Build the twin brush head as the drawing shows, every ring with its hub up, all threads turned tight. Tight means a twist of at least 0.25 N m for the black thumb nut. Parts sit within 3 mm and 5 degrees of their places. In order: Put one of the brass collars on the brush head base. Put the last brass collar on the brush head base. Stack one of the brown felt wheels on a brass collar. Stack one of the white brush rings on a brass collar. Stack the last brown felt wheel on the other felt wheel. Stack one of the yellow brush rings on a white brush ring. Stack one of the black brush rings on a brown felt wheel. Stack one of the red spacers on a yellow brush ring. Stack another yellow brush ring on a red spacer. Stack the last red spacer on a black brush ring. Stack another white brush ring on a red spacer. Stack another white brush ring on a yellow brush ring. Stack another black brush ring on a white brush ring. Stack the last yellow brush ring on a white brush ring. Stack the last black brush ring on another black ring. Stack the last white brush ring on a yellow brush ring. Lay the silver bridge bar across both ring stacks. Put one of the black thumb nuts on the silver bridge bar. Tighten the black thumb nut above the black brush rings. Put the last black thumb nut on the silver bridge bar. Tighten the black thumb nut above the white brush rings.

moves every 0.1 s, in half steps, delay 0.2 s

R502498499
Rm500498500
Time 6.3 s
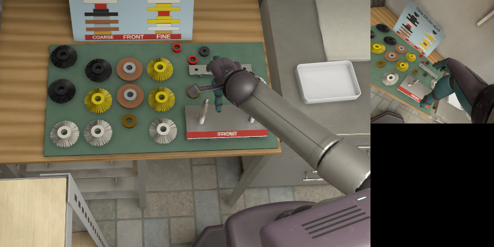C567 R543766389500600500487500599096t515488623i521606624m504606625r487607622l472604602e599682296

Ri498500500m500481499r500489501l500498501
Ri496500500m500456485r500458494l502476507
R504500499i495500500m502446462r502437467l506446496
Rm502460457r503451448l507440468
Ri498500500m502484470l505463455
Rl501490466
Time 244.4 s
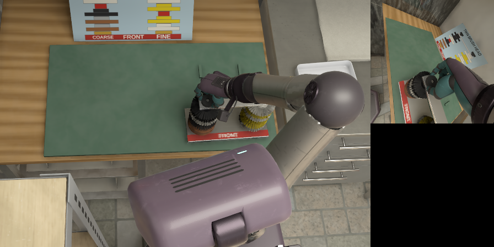C567 R543802396499600500424500565017t511526624i516569625m506545563r490541557l478541551e581675337

R508498497499538498500e447480493
R508498497499538498500
R508498499500540500500t512530489
R508498499502540499500
Rt513531489
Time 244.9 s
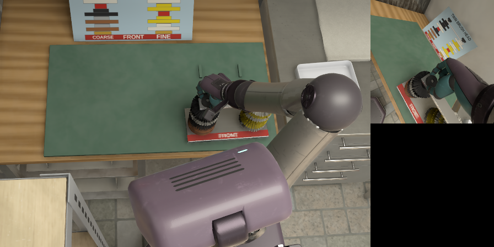C567 R543802396499600499445500584016t511526624i517570626m507545562r490543556l478542551e577673335

R508498499501516497500
hold
R513498500t504525490i503470488
hold
Rt502521492i502474490
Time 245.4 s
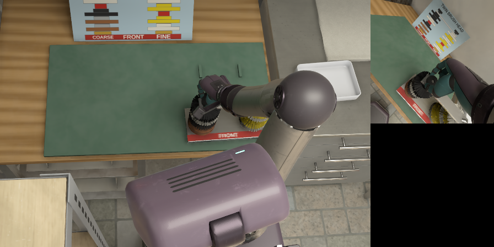C567 R542802396499600500460500592012t520530624i517569625m507545562r490543556l478542551e567671335

Rt501509497i500489497
R512496498t500499500i500501500
Rt500497500i500503500
R510494499t499496500i499504500
R505498502t497487501i498508500m500499504r500498504l500499503
R501500508500500500500t496488501i498507500m500498507
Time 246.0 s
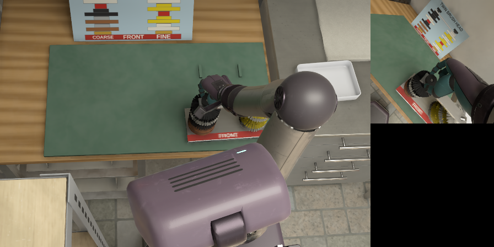C567 R543801396500600500461500592017t521528624i518574626m507545562r490543556l478542551e567671334

R498502507500492500500t496492500i497506499m500499508r500498507l501498506
R498502505500484500500i498499500m500500506r500500504l500499503
R501500502500478500500i499497500m500500505r500500504l500500503
R502500499500474500500t499500500i500496500l500500502
R501500497501474502500r500500502
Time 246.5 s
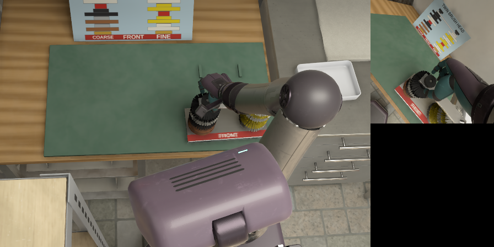C567 R543802398500600500456500590031t516516624i515580626m507543572r490541563l478540556e569672335

R501498497501472502500r500500502e582524499
R501496502503470501500l501500501
R501496502503456501500r500499501
R500498500500442500500
R501500496497428499500l500499501
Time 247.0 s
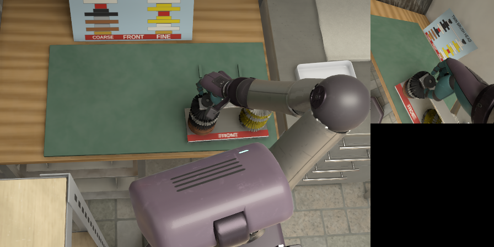C567 R543801398500600500439499579030t515516624i515578625m506543574r490541566l479540559e583675335

R502502493497420499500
R504502494499414498500e502520542
R505500496500412500500
R505500496500432500500
R503500497498460501500
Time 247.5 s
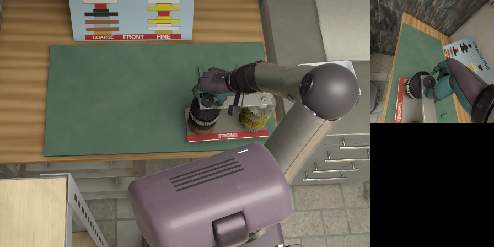C567 R543801398500600500407500536030t515516624i515578625m506543574r490540566l478539560e580677342

hold
Rt500502500i500497500
Rt500512500i500488500
Ri500488500
Rt500511500i500494500
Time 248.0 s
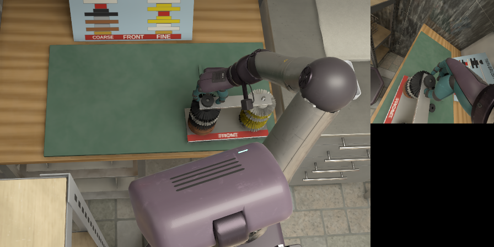C567 R544801398500600499401500512028t515517624i515576625m507543574r490540566l478539560e581679346

Rt500505499i501492498
Rt501517495i503480494m500500497r500500497l501501498
Rt503528490i505469488
R501498497502510499500t503530489i505468487m500500497r500500497l501500497
R501498497502526499500t503532489i506467487m500500497r500500497l501500497
R501498497500538500500m500500497r500500497
R501498496500542500500m500500497r500500497l500500498
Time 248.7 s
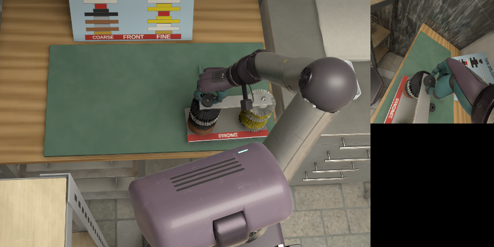C567 R544802398500600500401500515017t515525624i517568626m507543571r490540563l479539557e581679346

R502498499500544500500t507532489m500500497r500500497l500500498e500488477
R501498502500544500500
R503498501500546500500t512532488i504468487m500500497r500501498l500501498
R503498501502546499500
R503498501501548497500t516532488m500501498r500501498l500501498
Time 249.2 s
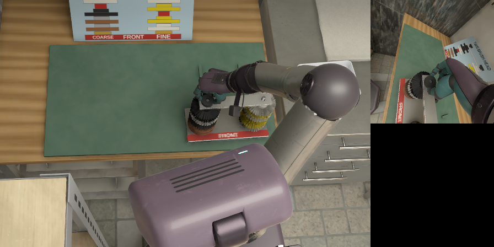C567 R543802397499600499410500544016t507524624i517567625m507543566r490540559l479540553e580677342

R502500499500496500500t518533488r500501499
Rt521533488m500501499l500501499
Rt522533488m500501499r499501499
hold
Rt521534487r499501499
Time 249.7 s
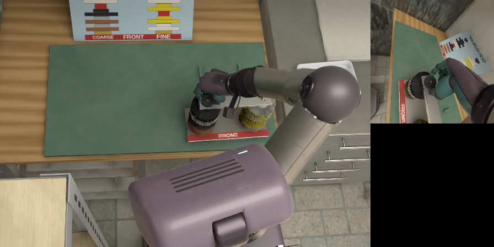C567 R543802397499600499414499551017t506524623i519566625m507545563r490541557l478541551e580676340

R501498497t515528492i501474490
Rt507511498i499490497
R501496497t499499500i499501500r500499500
Rt500497500i499503500
Rt501495500i500504500
R501494497t505490500i498511500m500499505r500499504l500500502
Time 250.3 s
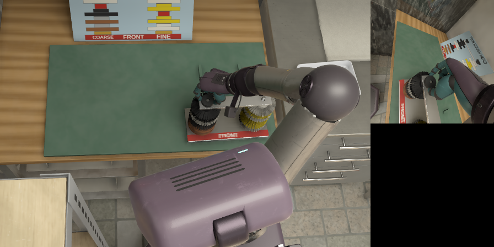C567 R543801397499600499413500550020t506522624i519568626m507545563r490542556l478542551e580676340

R501494497t507493500i497512499m500499506r500499503l500499503
R499482498t506497501i497505500m500500506r500499507l501497504
R500470500t504501501m500500506l501498505
R505452509497504503500m500499505l500500503
R512446523491510505500i499499500r500500502l500501503
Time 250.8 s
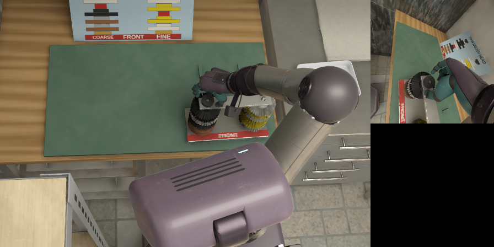C567 R543800397499600499414500551033t513514624i516580626m507544569r490540562l478539555e579675339

R522466545484518510500t501501500r500500502l500500502e500504513
R529502566477524514500e525528553
R536538579474528517500m500500501e545550586
R540560584475530519500e550566601
R539572582476530521500e552578602
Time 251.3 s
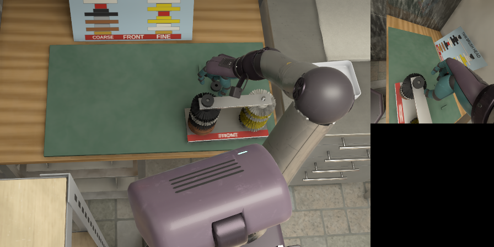C567 R546794405492599490420500560031t515516625i515578626m507543574r490540566l478539559e576674339

R538580580478532522500e554588600
R538590578478532522500e554600595
R536600574480530522500e552608590
R532608567484526520500e552616582
R529612558488524519500e546618571
